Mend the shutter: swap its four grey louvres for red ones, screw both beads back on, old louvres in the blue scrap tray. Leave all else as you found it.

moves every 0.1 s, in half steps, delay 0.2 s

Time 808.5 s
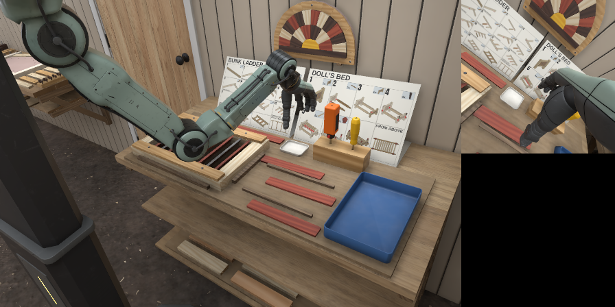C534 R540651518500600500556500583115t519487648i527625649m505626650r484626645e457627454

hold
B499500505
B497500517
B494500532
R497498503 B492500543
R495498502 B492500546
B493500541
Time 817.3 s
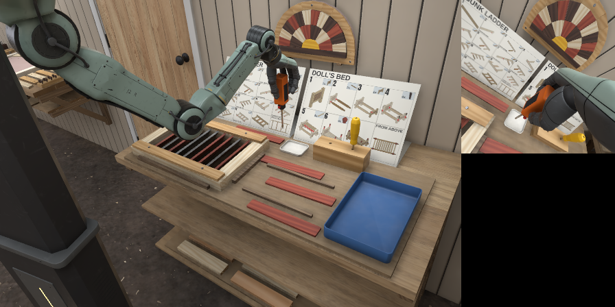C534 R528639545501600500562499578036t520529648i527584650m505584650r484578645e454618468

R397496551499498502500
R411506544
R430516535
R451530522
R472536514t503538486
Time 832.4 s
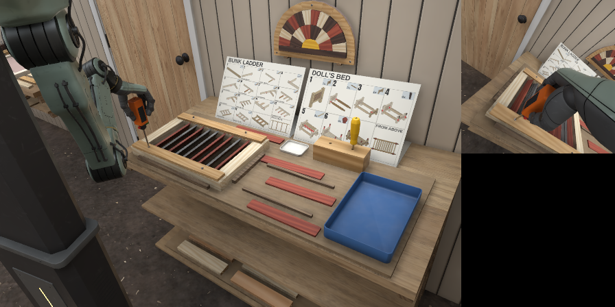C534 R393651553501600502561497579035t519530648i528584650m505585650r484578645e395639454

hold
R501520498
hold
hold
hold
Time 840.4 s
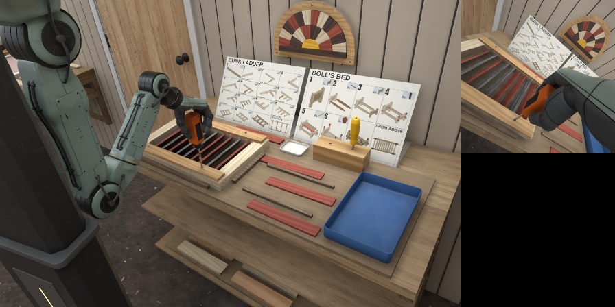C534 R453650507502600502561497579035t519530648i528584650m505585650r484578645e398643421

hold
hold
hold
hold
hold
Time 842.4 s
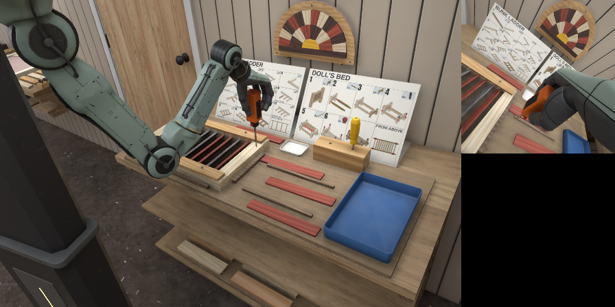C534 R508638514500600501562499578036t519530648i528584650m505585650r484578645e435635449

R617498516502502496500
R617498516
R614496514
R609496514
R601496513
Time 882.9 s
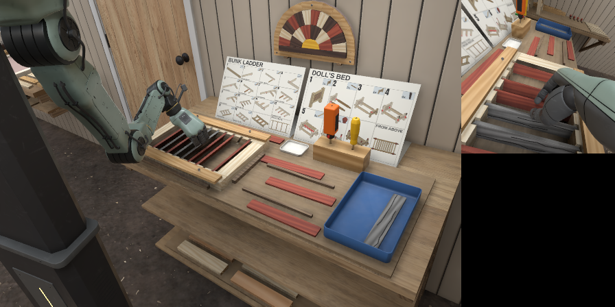C534 R450687552512593533568516429004t520539649i521573650m508552590r487548580e407635467

hold
hold
R493512506
R486524512
R486526512
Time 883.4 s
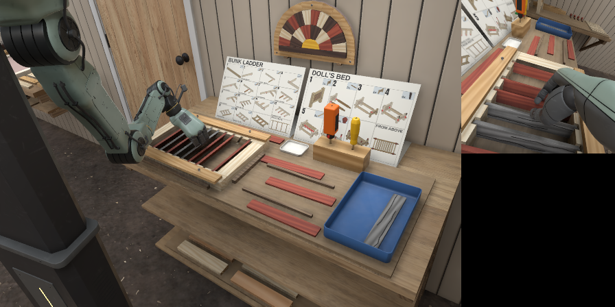C534 R450688552512593534568517429004t520539649i521573650m508552590r487548580e407635467

R487524510
R487520510502500501500
R490516509
R494508504
hold
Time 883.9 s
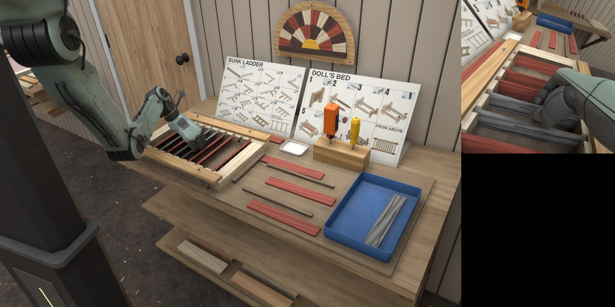C534 R446695555512593534568518429004t520539649i521573650m508552590r487548580e406634469

hold
Rt500503500i500497500
Rt500504500i500496500
Rt500504500i501496500
Rt500504500i501495500
Rt500499500i500497500
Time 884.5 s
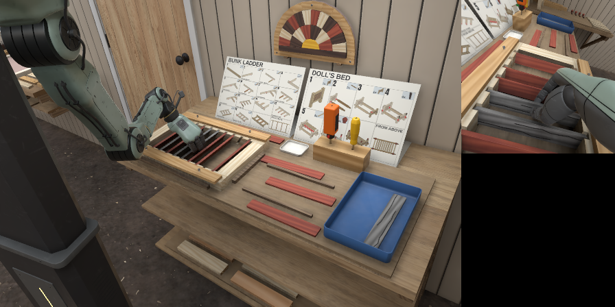C534 R446695555512593535568518429000t520542649i521570650m508552590r487548580e406634469

Rt500504498i500496498m500500499r500500499
Rt501509497i501492497m500500496r500500496
Rt501514496i502490496
R505496498504500506500m500500496r500500496
R513488490513500516500i502490496m500500496r500500497
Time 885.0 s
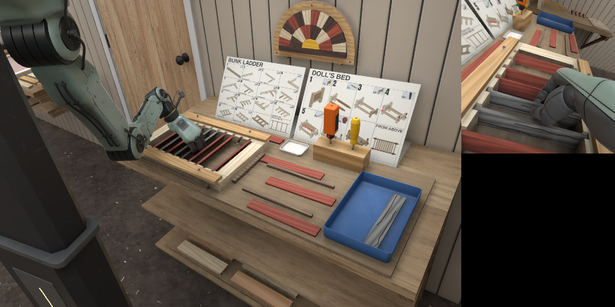C534 R446695555512593535568518429000t520543648i522568650m508553587r487548577e406634469

R518482484519500526500m500500496r500500497
R521478481522500529500m500500496r500500497
R522474484519500526500m500500496r500501497
R521472483515500520500
R521464483t502512496i501492498m500500497r500501497
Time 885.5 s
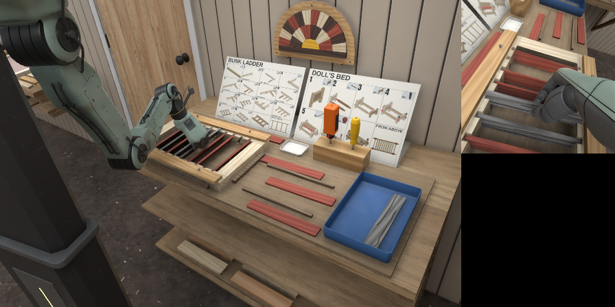C534 R448691553496588546563538433000t519544648i522566649m508553582r487548573e409637461

R523452482497500497500m500501497r500501497
R523448482492500488500
R522450484488500486500i501490497m500501498r500501498
R516462489490500489500
hold
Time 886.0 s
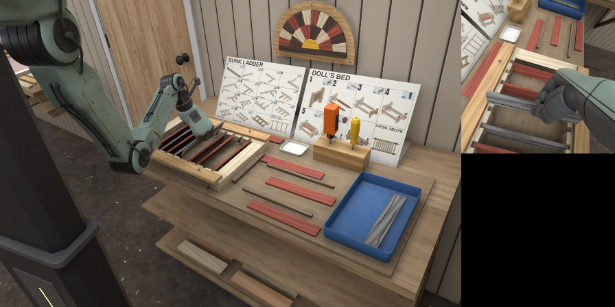C534 R455679548493587549562542434000t519545648i522567650m508554577r487550568e411638458

R500498500
R500500500
hold
R514500488497500497500
R538500466494500493500
R565498445491500490500
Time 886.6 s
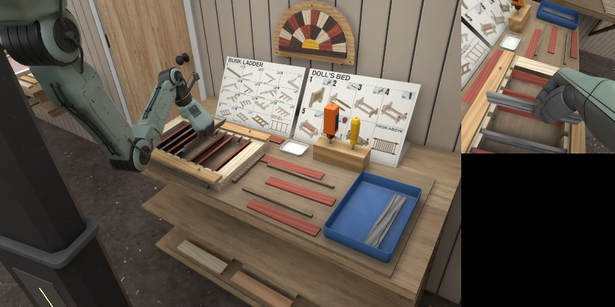C534 R457675547496589546563538433000t519545648i522567650m508554576r487551567e412637460

R585496430491500485500
R592498422489500484500
R595498421487500484500
R595498421486500483500
R595498421486502483500
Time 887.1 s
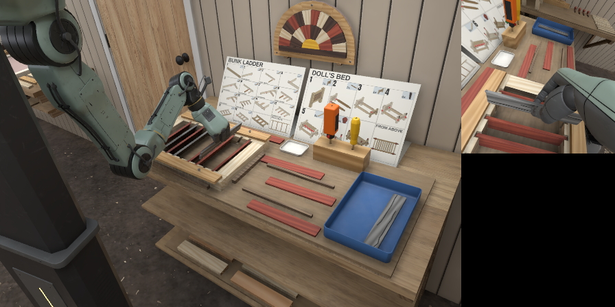C534 R475675531505592539567526430000t519545648i522567650m508554576r487551567e414639453

R595498421488502482500
R596498419488500482500
R596498419488500482500
R595498421486502481500
R595498421486502481500
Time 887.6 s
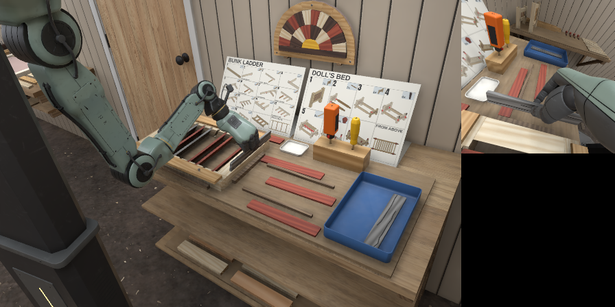C534 R503675509519594528570507429000t519545648i522567650m508554576r487551567e416640446

R595498421488500482500
R595498421487500484500t503511496r500501500
R595496421486502481500
R597498422486502481500
R595500421488500482500
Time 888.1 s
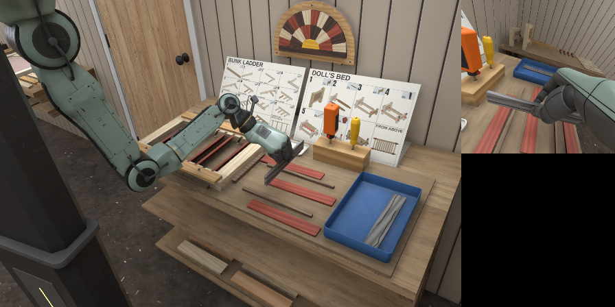C534 R530674486533593517569488429000t519545648i522567650m508554576r487551567e421640442

R595498421488500482500
R595498421488500482500
R595498421488500482500
R595498421486502481500
R595498421486502483500
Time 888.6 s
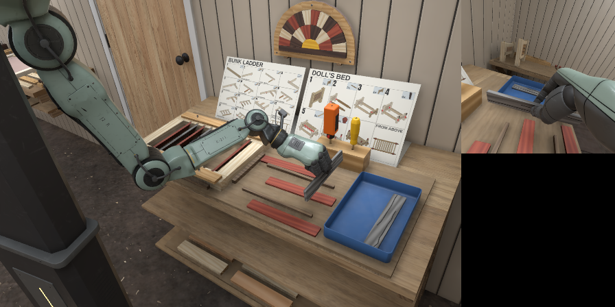C534 R557674464547588506566470431000t520545648i522567650m508554576r487552567e430638441

R594500423487500484500
R580510436491500485500
R554530456496500489500
R530534476498500495500
hold
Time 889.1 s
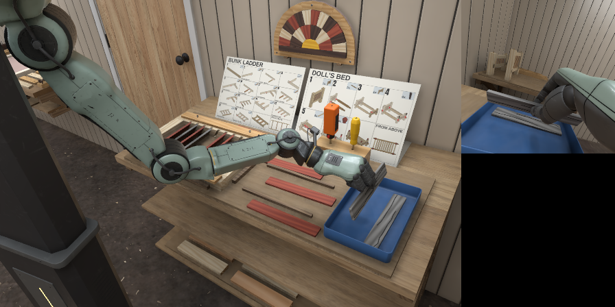C534 R583675443559581496560453435000t520545648i522567650m508554576r487552567e446632439

hold
hold
hold
R502526501
R503552499
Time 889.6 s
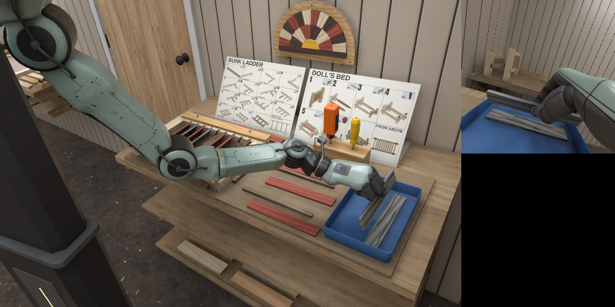C534 R587679440561579495559451436000t520545648i522567650m508554576r487552567e450630439

R503562499
R500558500
R497542503
R492528508
R490518509
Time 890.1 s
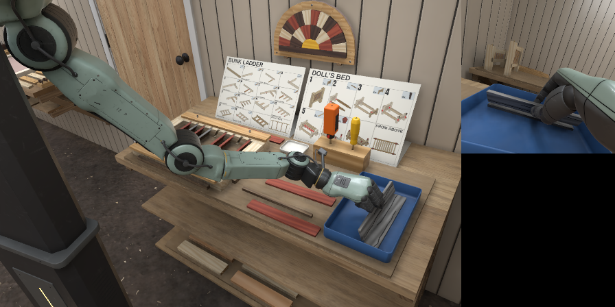C534 R587691440561579495559451436000t520545648i522567650m508554576r487552567e456627440

R488518508500500500500t502508498i501492497
R493512506t500503499i500497499
Rt500499500i500500499
Ri500501500
Rt500499500
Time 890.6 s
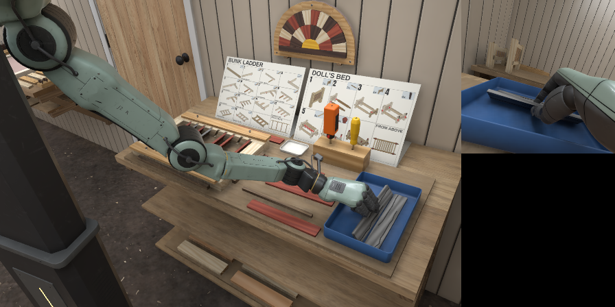C534 R585696442561579495559451436000t520545648i522567650m508554576r487552567e457626441

Ri500501500
Rt500498500i499503500
Rt501493500i499508500m500499503r500499504
Rt500491500i499509500m500497505r500497507
Ri499506500m500499509r500497508
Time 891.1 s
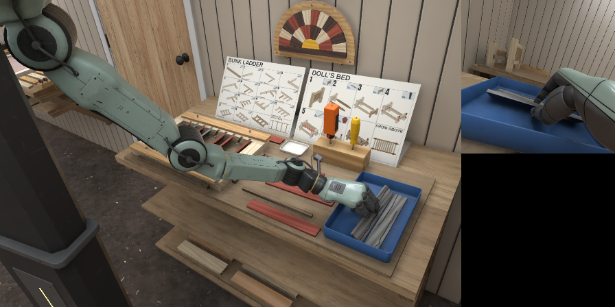C534 R585697442561579495559451436001t519542648i522570650m508554576r487552567e457626441

Rm500501506r500498507
Rt500498501m500500504r500500505
Rm500500503r500500503
Rr500500502
Rm499500503
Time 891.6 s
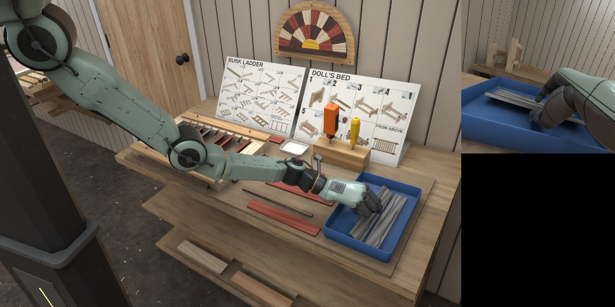C534 R585696441561579495559451436012t520534648i520578650m508553585r487548578e457626441

Rm499500503
Rt499498501
R498498499
R494480504
R487460510t500498500
R479444517t500500499
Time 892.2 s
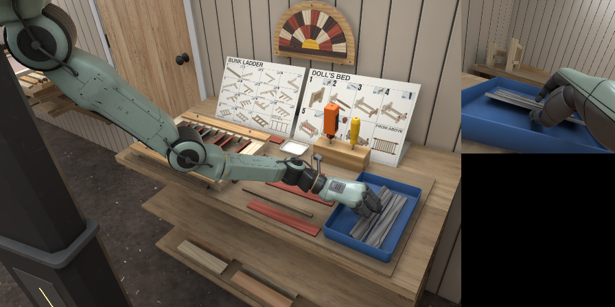C534 R585696441561579495559451436013t519533649i520578650m508552589r487548579e457626441

R471438522t500504499
R457442534499500502500t500506499i500497500
R442452549503500503500t500505500i500496500
R427466564506500507500i500496500
R414482574507500509500
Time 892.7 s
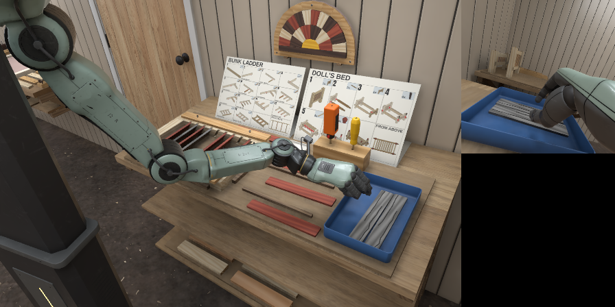C534 R576681448560580496560452436009t519537648i521577650m508552589r487548579e443634440

R405494579509500510500
R405500579510500513500t500502500i500498500
R404500581510500513500t501506498i501494498m500500498r500500498
R404500581510500513500t500501500i500499500m500500501r500500501
R406500581510500513500t500498501m500500501r500500501
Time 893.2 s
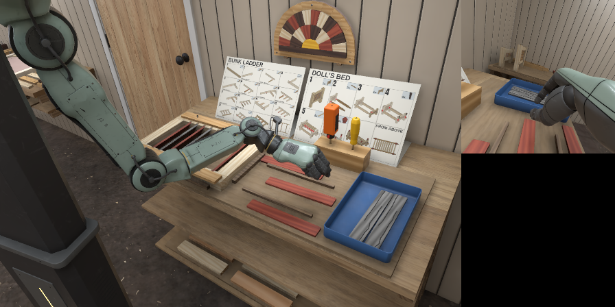C534 R550677469552585502564463432004t519539649i521573650m508552589r487548579e426639441

R404500581510500513500
R404498581510500513500t500499500
R404500581510500513500i500501500
R406500581510500513500
R407498580510500513500
